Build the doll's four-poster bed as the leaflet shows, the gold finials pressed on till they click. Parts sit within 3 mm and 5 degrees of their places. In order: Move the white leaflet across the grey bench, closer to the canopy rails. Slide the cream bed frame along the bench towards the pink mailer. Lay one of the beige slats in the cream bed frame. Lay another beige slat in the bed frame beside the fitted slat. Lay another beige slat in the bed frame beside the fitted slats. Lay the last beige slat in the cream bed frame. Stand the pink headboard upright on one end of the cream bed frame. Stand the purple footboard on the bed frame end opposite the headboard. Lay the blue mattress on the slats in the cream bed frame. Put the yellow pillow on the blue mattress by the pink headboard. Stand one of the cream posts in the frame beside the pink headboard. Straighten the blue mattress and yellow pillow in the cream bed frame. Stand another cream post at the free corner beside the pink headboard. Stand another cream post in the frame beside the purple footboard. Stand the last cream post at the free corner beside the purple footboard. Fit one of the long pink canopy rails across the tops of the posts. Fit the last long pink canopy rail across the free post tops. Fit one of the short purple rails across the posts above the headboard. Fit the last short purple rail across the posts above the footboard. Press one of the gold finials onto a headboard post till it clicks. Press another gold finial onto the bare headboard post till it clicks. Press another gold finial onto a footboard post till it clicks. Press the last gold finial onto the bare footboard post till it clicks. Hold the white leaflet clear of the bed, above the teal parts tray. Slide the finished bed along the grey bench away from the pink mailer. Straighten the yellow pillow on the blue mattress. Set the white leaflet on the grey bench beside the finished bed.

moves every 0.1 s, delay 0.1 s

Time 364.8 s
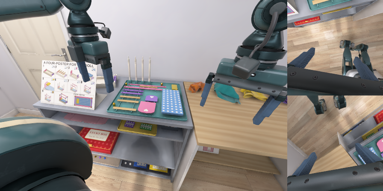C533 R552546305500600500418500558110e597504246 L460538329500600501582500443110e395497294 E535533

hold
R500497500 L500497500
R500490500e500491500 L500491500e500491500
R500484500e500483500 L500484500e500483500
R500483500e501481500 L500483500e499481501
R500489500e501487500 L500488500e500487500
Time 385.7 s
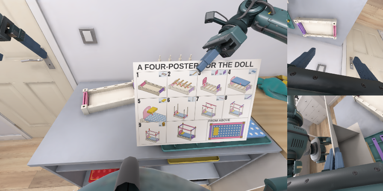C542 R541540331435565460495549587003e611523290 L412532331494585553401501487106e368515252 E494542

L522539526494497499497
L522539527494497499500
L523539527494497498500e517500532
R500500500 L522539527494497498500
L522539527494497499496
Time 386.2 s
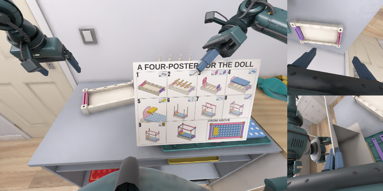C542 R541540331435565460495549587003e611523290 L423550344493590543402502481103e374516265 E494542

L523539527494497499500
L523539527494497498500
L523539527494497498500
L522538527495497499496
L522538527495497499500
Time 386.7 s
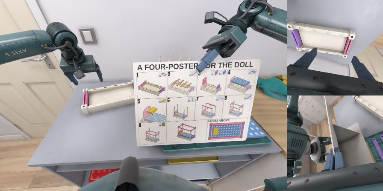C542 R541541331435565460495549587003e611523290 L435572358493595531403501475095e387521283 E494542

L522538527494497498497
L523538528494496498500
L523538527495497499500
L520537525495497499500
L517535521496498499500
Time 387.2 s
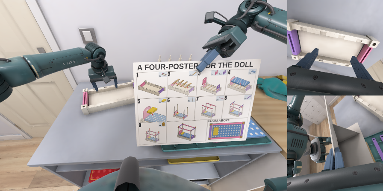C542 R541541331435565460495549587003e611523290 L447593373494598520405500469092e407531298 E494542

L510528513498499499500
L504520506
L500509502
hold
hold
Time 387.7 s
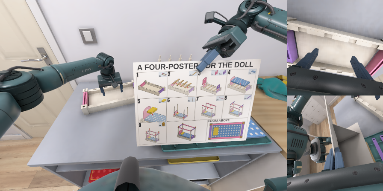C542 R541541331435565460495549587003e611523290 L450604378495598517405500468092e419539302 E494542

hold
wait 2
L499509497
L499518495500499500500
L498524493
L499523492
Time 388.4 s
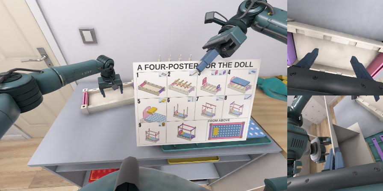C542 R541541331435565460495549587003e611523290 L450609376495598517406500467092e418542302 E494542

L500516491
L502508490
L503502489
L503501487e491495498
L502500481499501500500
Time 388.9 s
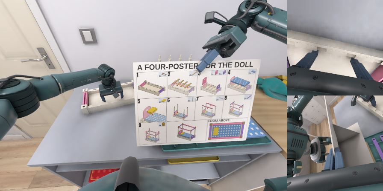C542 R541541331435565460495549587003e611523290 L450614371494598518406501467092e414542300 E494542

L502501473499503500500
L501502468499504500500
L500502466498504500500
L500503465497504500500
L500503464498504500500
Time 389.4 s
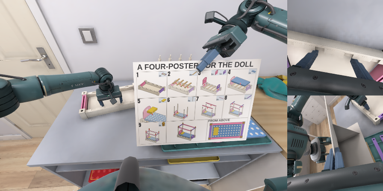C542 R541540331435565460495549587003e611523290 L451613361495598519404501471092e405540297 E494542

L500504464497504501500
L500504465497504501500
L500505464497505500500
L500505463497506500500
L500505463497505501500
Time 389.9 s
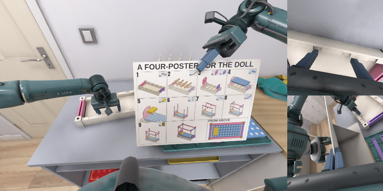C542 R541540331435565460495549587003e611523290 L450613345497598520403502477092e394538290 E494542

L500505462497505501500e488498491
L500505462497505501500e488496491
L499505462497505501500
L499504464497505500500
L500504463497506501500
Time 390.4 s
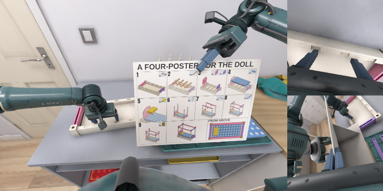C542 R541540331435565460495549587003e611523290 L450613332498598520402501482092e389537286 E494542

L500504464497505501500
L500504463497506501500
L499504463497506501500
L499504463497506501500
L500504466496505501500
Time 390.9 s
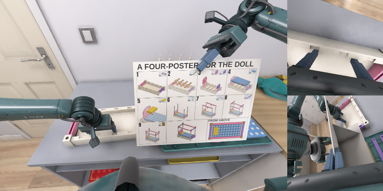C542 R541540331435565460495549587003e611523290 L450613317499598521401501489092e383537281 E494542

L500503471497505501500e495500495
L499500485e499496499
L499493497
L499478503
L500465503
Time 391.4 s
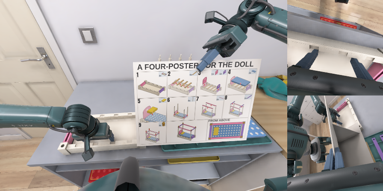C542 R541540331435565460495549587003e611523290 L450612309499598518400501493092e381536279 E494542

L500468501
L500477500
L500487500
hold
hold
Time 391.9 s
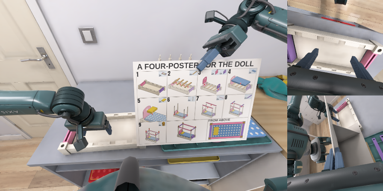C542 R541540331435565460495549587003e611523290 L450598309499598518400500494092e380530278 E494542

hold
B500500502
B501502510
B502504521
B503506532
B503508542
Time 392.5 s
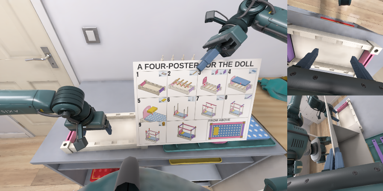C542 R541540331435565460495549587003e609523292 L450598309499598518400500494092e379530276 E494542

B503509551
B504511559
B505512566
B506514572
B506514577
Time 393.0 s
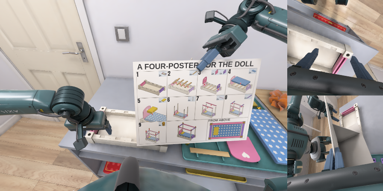C542 R541540331435565460495549587003e611523290 L450598309499598518400500494092e380530278 E494542

B505515579
B505515581
B506515580
B506514578
B505514574
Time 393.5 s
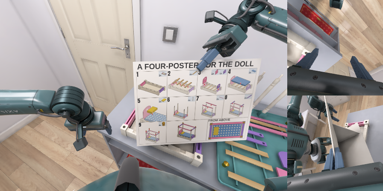C542 R541540331435565460495549587003e611523290 L450598309499598518400500494092e380530278 E494542

B505513570
B505512564
L500500500 B504510557
B503509548
B503507538
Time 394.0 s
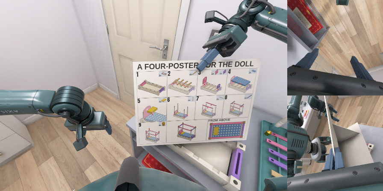C542 R541540331435565459495549587003e609523292 L450598309499598518400500494092e379530276 E494542

B502505528
B502503517
hold
hold
hold
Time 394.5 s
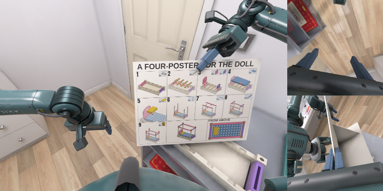C542 R541540331435565460495549587003e611523290 L450598309499598518400500494092e380530278 E494542

hold
hold
hold
hold
E497500
E480503
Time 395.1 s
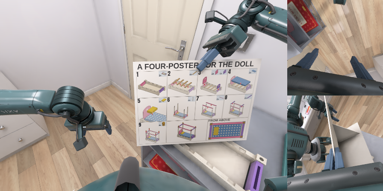C542 R541540331435565460495549587003e611523290 L450598309499598518400500494092e380530278 E494542

E451509
E417515
E388521
E370524
E369524
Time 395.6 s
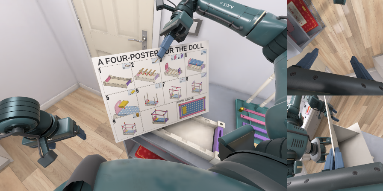C546 R493538342458565436459549577003e575521333 L420597284492598516412500453092e370528226 E470546

E382521
E410516
E446510
hold
hold
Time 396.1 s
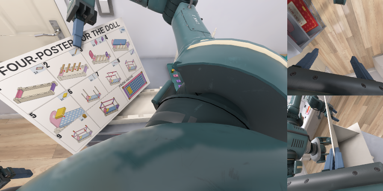C551 R445537330490565424430549551003e521519358 L404595246486598511441500419092e385527172 E443551

hold
hold
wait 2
R504499507500503500500
R508498515500506500500
R514500526499510500500
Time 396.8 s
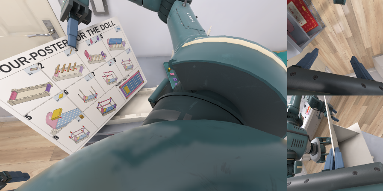C551 R445537332489565425431549553003e523520359 L404595245486598511442500419092e386526171 E443551

R518502535499514499500
R521504541499517499500
R522504543499517499500
R523504543500517500500
R522504543500518500500
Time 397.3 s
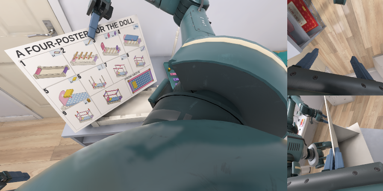C551 R453538349471564429446550568003e535523358 L404595245486598511442500419092e385526171 E443551

R523504544499518499500
R523504544499518499500
R522504543499517500500
R523505544500517500500
R522508542500517500500
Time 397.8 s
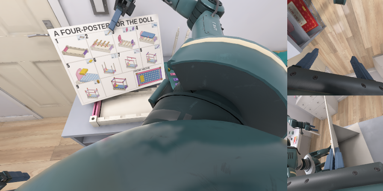C551 R467541375448564444473550582003e548526356 L404595245486598511442500419092e385526171 E443551

R520511537499515500500
R514518527499511500500
R509524517500506499500
R504523508500503499500
R502517502
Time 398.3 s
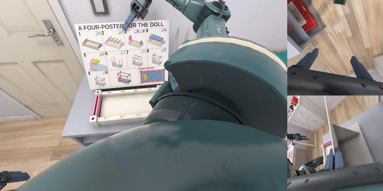C551 R474549390438565456490550586003e551528354 L404595245486598511442500419092e385526171 E443551

R500509499
hold
hold
hold
R499505500499500501500
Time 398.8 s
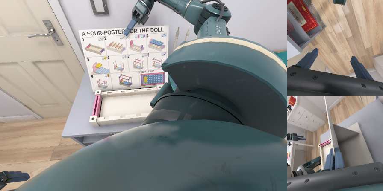C551 R475554390438565456491550586003e552529354 L404595245486598511442500419092e385526171 E443551

R498511500
R498512500
R499508500
R500504500
R500503500
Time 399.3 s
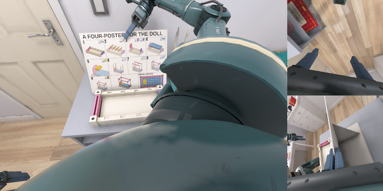C551 R474558391437564456491550586003e552530355 L404595245486598511442500419092e385526171 E443551

hold
hold
R500504500500500500532
hold
hold
hold
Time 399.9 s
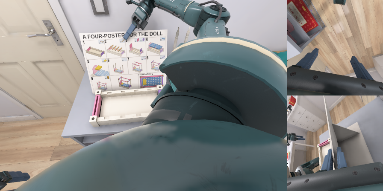C551 R474559391437564456491550586021e552530354 L404595245486598511442500419092e385526171 E443551

hold
hold
hold
hold
R504492503
R509483506
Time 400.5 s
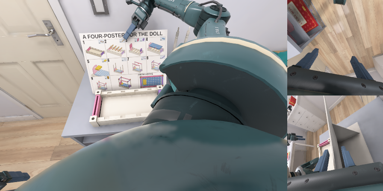C551 R474559391437564456491550586035e552530354 L404595245486598511442500419092e385526171 E443551

R513471509
R514464510
R510458507
R504459503
R501468501
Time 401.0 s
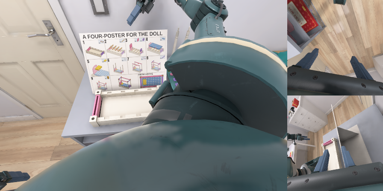C551 R480541395437564456491550586035e549527355 L404595245486598511442500419092e385526171 E443551

R500478500
R500489500
hold
hold
hold
B499499497
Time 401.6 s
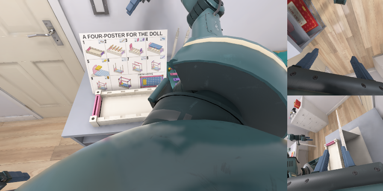C551 R480533395437564456491550586035e545524356 L404595245486598511442500419092e385526171 E443551

B498497487
B495494473
B493491459
B490488448
B489486438
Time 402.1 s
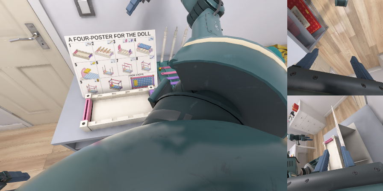C551 R480533395437564456491550586035e545524356 L404595245486598511442500419092e386526171 E443551

B487485431
B486484427
B486484425
B486484427
B487485431
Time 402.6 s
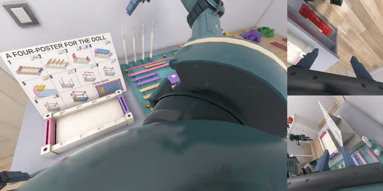C551 R480533395437564456491550586035e540524357 L404595245486598510442500419092e386526167 E443551

B489487439
B491489449
B493491460
B495494473
B498497487
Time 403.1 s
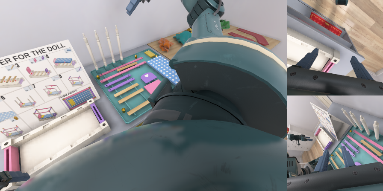C551 R480533395437564456490550586035e543524356 L404595245486598510442500419092e385526170 E443551

hold
hold
hold
hold
hold
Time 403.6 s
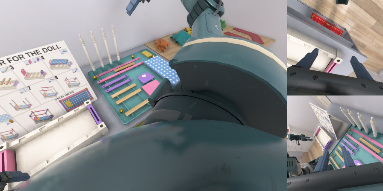C551 R480533395437564456491550586035e545524356 L404595245486598511442500419092e385526171 E443551

E513500
E540501
E575501
E606502
E625503
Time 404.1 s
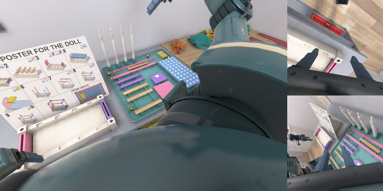C551 R521533394428564473512550586035e575524340 L411595268489598514423500436092e374526201 E457551

E629503
E616502
E588502
hold
hold
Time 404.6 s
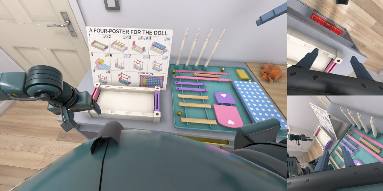C552 R602532359424564514554550567035e620524285 L442595307497598518401500484092e376526268 E488552

hold
hold
hold
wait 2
R498502498500499499500 L497497501499497499500
R495505496501497497500 L494493503498494497500
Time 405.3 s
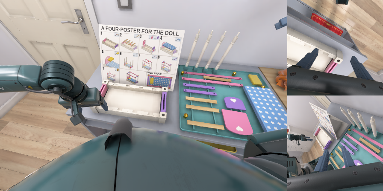C552 R608532354425564517558550564035e622524279 L446595310498598518401500489092e378526274 E491552

R491513493501495494500 L489492505496490495500
R487521491501494492500 L485493507494487494503
R484528489501493490500 L483494508494484493500
R483532487502491489500 L483494508494483493500
R483532487502491489500 L483494508493483493500
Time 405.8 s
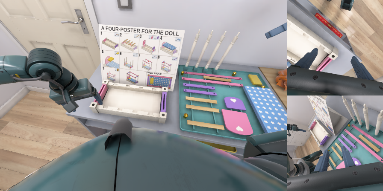C552 R601543349433574511557541572035e625527272 L438591313506599509406509466095e373526267 E491552

R483532487502491489500 L483493509493484492503
R483532487502491489500 L483493508494484492500
R483532487502491489500 L483493508494483493500
R483532488501491489500 L483493509493483493500
R483532488501491489500 L483494509493483493504
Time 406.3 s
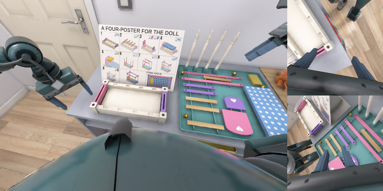C552 R592560342449586504551527582035e627530267 L429587317518598501423515438098e369527261 E491552

R483532487502491489500 L483494509493484493500
R483532487502491489500 L483493509494484493500
R484532488502491489500 L483492509494483492500
R483531488501491489500 L483493509494483492503
R483531488501491489500 L483493510493484493500
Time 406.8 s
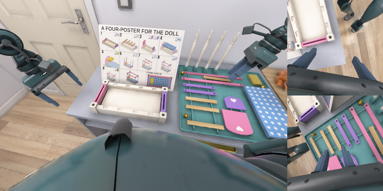C552 R583578335467595500540514590035e628531266 L420583322533594497449515416105e368528257 E491552

R483531489502491489500 L483492510493484493500e499497497
R483532488502491489500 L484492510494484493500
R483531488502490489500 L483492510494483493503
R483531488502491489500 L483493510493483492500
R484530489502492489500 L483493510494484492500
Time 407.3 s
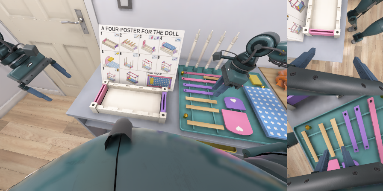C552 R574593329486599499528505596035e626532270 L412580327545589498475510404108e367528256 E491552

R487529491501493491500e494503518 L484493509494485493500
R490526494501495494500 L485494509494486494500
R495520497501497497500 L489498507496489496500
R498515498 L493501504498493497500
L497502502499496498500
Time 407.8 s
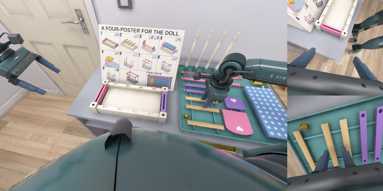C552 R568607325500600500517500599035e623534277 L404576331556583502502501400108e367529255 E491552

R500502500 L499501501
hold
hold
R501505495
R501509491500500499500
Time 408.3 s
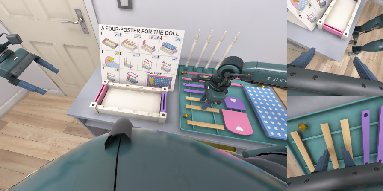C552 R568609325500600501517499599035e623535278 L403577332557582503506500400108e367529255 E491552

R501511492
R500511495
R500511498
R500509499
R500505500
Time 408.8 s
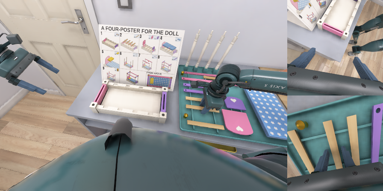C552 R568615322501600500517499599035e623536277 L403577332557582503506500400108e367529255 E491552

hold
hold
R500500500500500500465
hold
hold
hold
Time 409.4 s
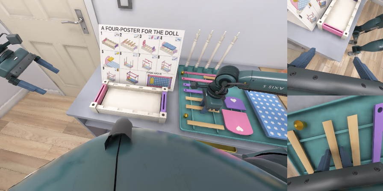C552 R568616322501600501517499599020e623536278 L403577332557582503506500400108e367529255 E491552

hold
hold
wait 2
R500490500
R499479500
R494467501500503500500
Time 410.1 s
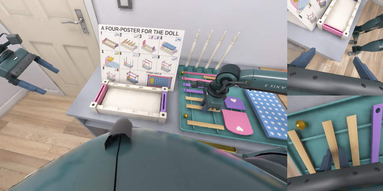C552 R568612322501600501517499599019e624535276 L403577332557582503506500400108e367529255 E491552

R486460502500506500500
R472466504500511500500
R459479506499515500500e483495535
R453488507499518500500
R452491507500519500500
